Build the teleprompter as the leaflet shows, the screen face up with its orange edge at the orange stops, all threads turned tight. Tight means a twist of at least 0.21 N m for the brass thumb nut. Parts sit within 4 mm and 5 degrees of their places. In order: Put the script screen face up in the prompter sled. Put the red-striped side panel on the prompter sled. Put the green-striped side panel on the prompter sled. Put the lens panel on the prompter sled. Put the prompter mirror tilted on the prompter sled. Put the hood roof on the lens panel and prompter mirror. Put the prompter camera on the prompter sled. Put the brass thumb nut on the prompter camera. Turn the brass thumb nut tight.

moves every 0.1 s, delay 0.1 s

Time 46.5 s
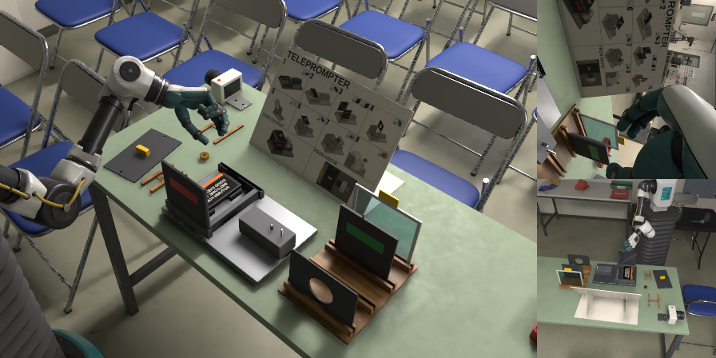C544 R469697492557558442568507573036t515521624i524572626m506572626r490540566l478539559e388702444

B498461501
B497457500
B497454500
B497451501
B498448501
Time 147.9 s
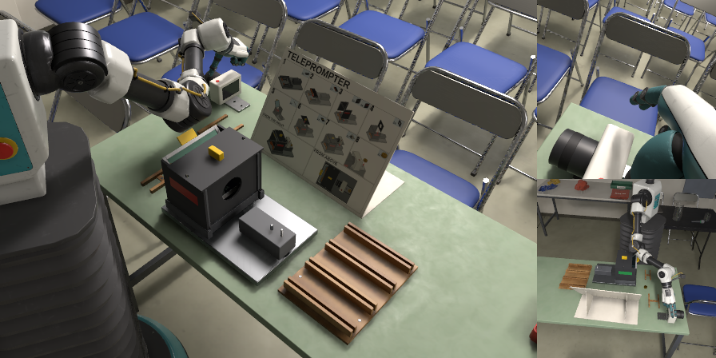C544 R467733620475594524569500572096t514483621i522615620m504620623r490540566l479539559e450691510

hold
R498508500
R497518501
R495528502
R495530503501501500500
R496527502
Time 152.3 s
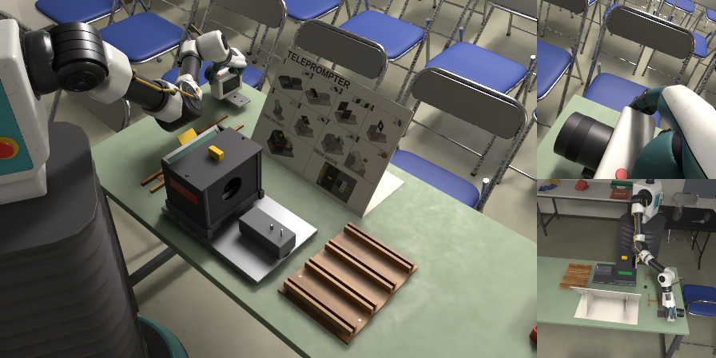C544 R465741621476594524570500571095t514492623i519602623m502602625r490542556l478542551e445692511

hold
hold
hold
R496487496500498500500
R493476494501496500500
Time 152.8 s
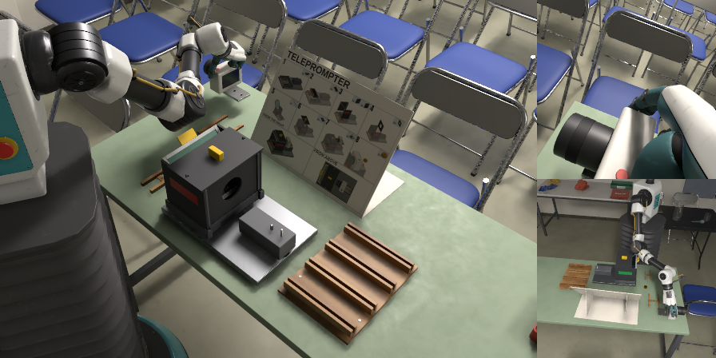C544 R465737622476594524570500572095t514491622i519601624m502601625r490542556l478542551e447692511

R489461491502493500500
R486452488502491500500
R483444487501489500500
R482442487501488499500
R482440487502488499500
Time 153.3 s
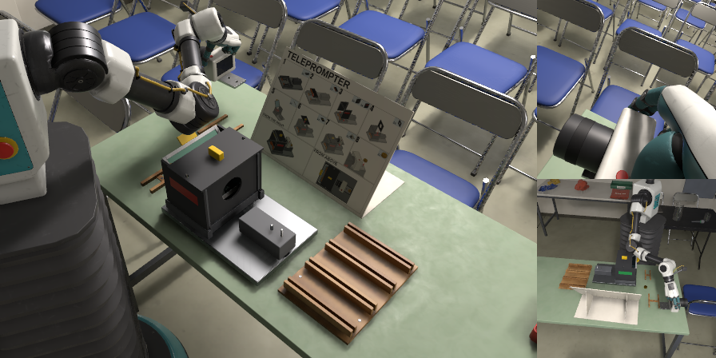C544 R460721618473594523562498579095t513491622i519601624m502600625r490542556l478542551e455689506

R482442486502488500500
R483446487501489500500
R485454489501490500500
R489466492501493500500
R493477495500496500500
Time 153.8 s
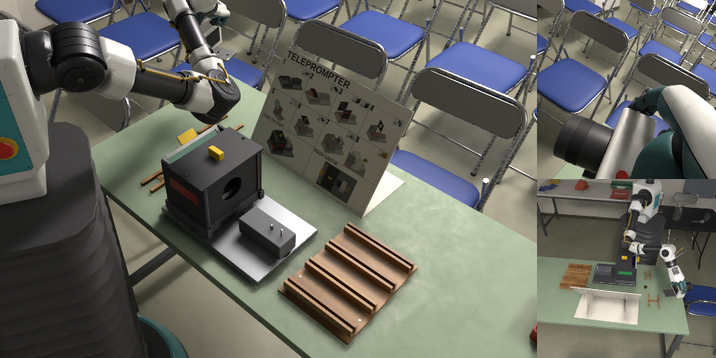C544 R452696613471593521546495588095t513491622i519601624m502600625r490542556l478542551e468679504

R497488497
R498493499500499500500
R499496499
hold
hold
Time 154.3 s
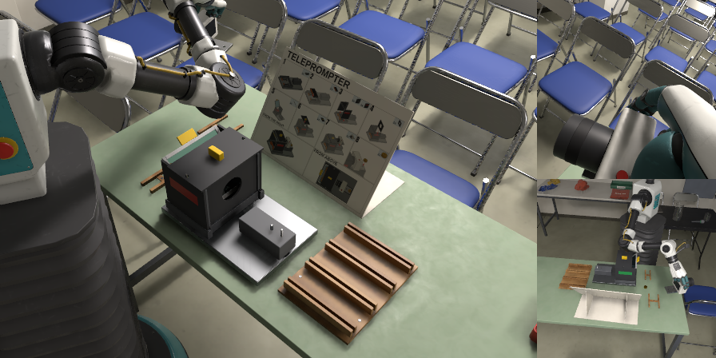C544 R450691612470593520543495590095t513491622i519601624m502600625r490542556l478542551e470676505

B499500497
B495501489
B489502477
B483502464
B477503452
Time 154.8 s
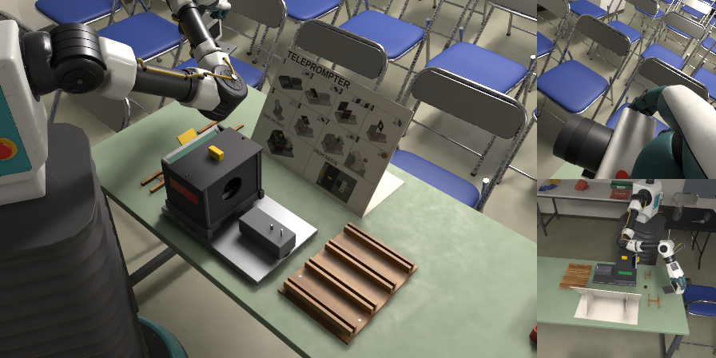C544 R455692608470593520546495589095t513491622i519601624m502600625r490542556l478542551e472676499

B472504442
B468506434
B465506427
B463507421
R498496498 B463507420
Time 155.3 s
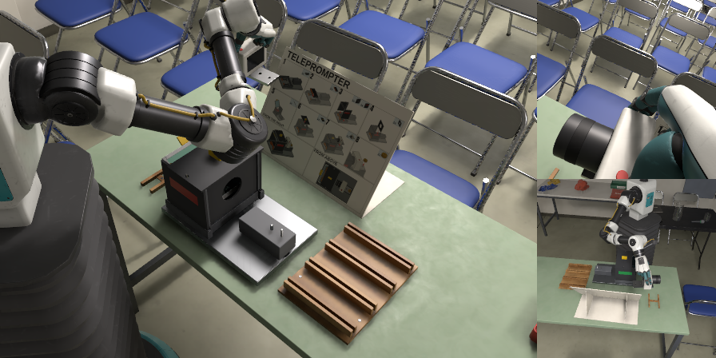C544 R489691570475593526563495577095t513491622i519601624m502600625r490542556l478542551e482676461

B462508419
B462507419
B464507423
B466506429
B470505438
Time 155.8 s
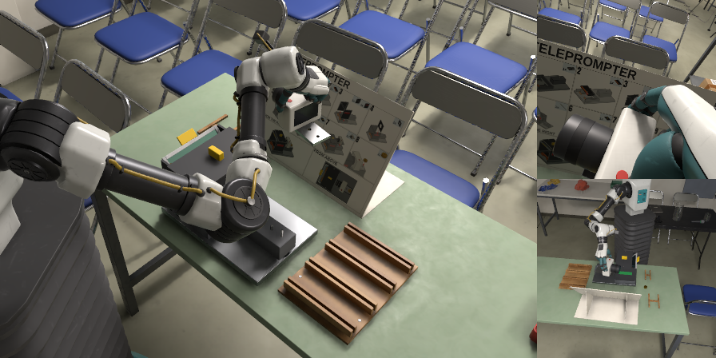C544 R519691512484593532583495556095t513491622i519601624m502600625r490542556l478542551e482676410

B474504446
B480503457
B486502469
B492501482
hold
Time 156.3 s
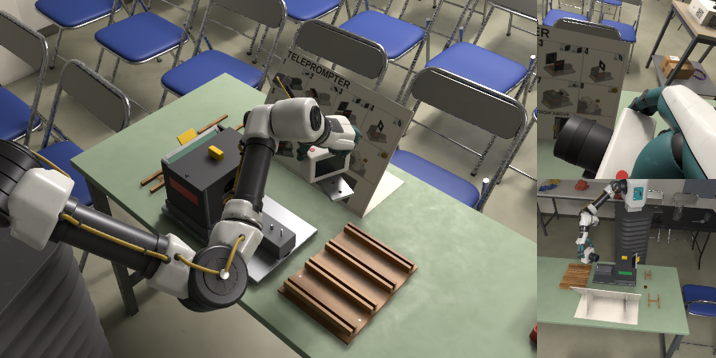C544 R529691471490593535591495540095t513491622i519601624m502600625r490542556l478542551e475676378

hold
hold
hold
hold
hold
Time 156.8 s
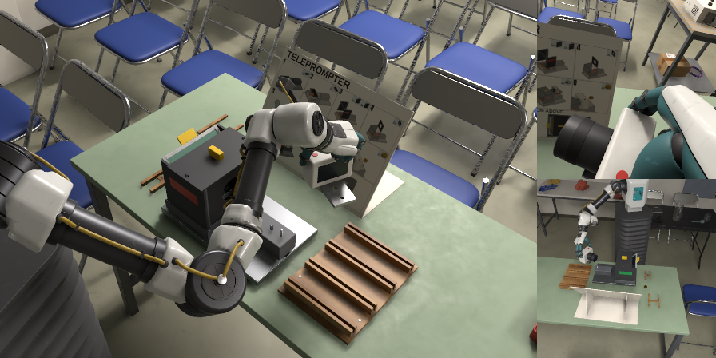C544 R530692470490593535592495539095t513491622i519601624m502600625r490542556l478542551e474676376

R491502499500498500500
R484509500500495500500
R474518500500491500500
R467524500500488500500
R460529501500486501500
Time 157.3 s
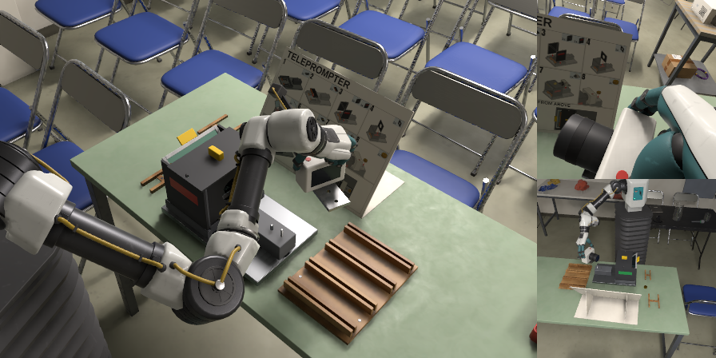C544 R525695470488593534589495545095t513491622i519601624m502600625r490542556l478542551e473676373

R457532501500485501500
R456532501501485501500
R457532501500486500500
R461528501500487500500
R468523502500489500500
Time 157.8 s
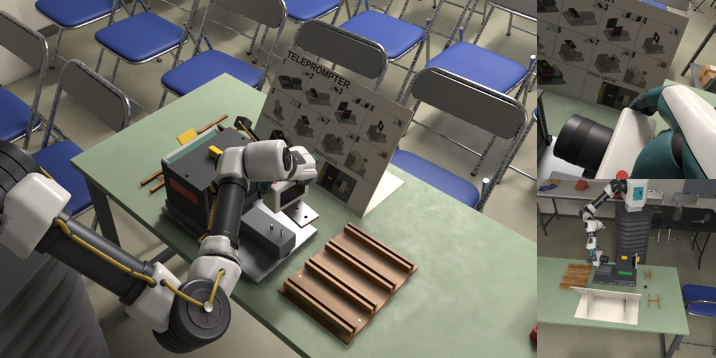C544 R506711470480593530577496564095t513491622i519601624m502600625r490542556l478542551e467682365

R478515501500492501500
R485509501500495501500
R492503500
hold
hold
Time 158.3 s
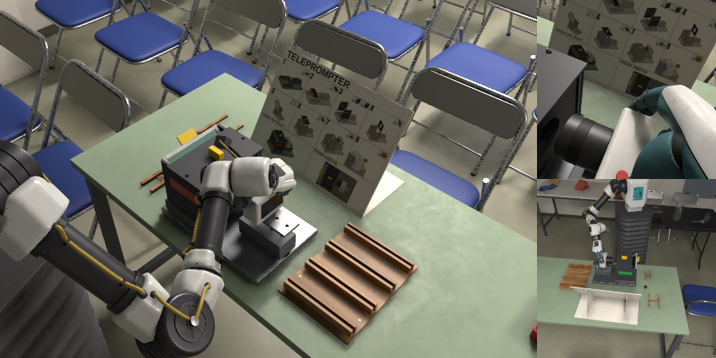C544 R496720471476593527569496573095t513491622i519601624m502600625r490542556l478542551e461688364

hold
R497499504
R494502508
R492506510
R492507508499499500500
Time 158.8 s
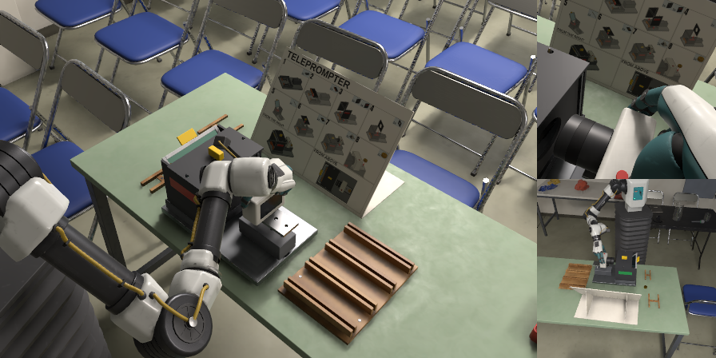C544 R495721472476593528569496573095t513491622i519601624m502600625r490542556l478542551e460691366

R495504505
hold
hold
hold
R499499499
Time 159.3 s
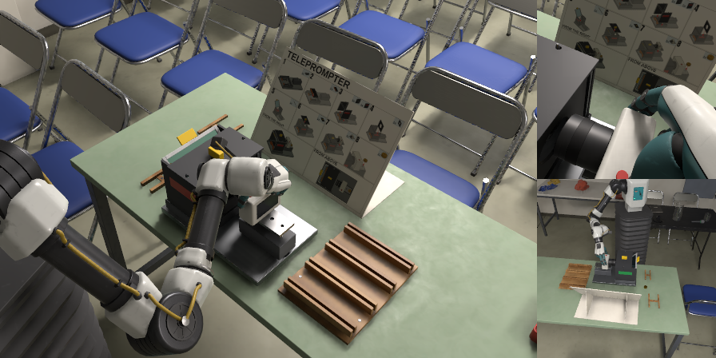C544 R493724474476593526568497573095t513491622i519601624m502600625r490542556l478542551e456695370

R499501500501501500500
R499503500
R499502500
hold
hold
